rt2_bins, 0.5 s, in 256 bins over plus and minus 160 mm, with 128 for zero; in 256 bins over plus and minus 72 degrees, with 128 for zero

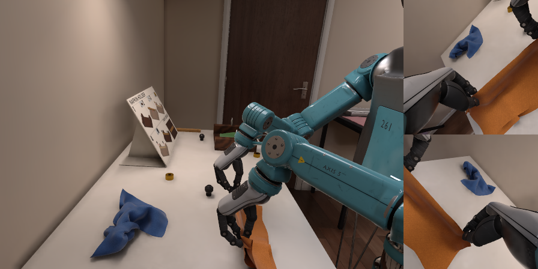R 512 -78 64, -21 0 -98, 98 6 -21, 0, tips 15 38 124, 21 50 125, 4 48 125. L 515 132 64, -21 1 -98, -97 8 21, 0, tips 15 -38 125, 26 -49 125, 4 -50 126. Base. Camera 615 589 436, -1 -95 -30, -100 0 4

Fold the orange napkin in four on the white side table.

0 138 128 102 129 133 128 255 128 128 128 128 128 128 128 128 128 139 128 102 128 133 128 255 128 128 128 128 128 128 128 128 128 128 128 128
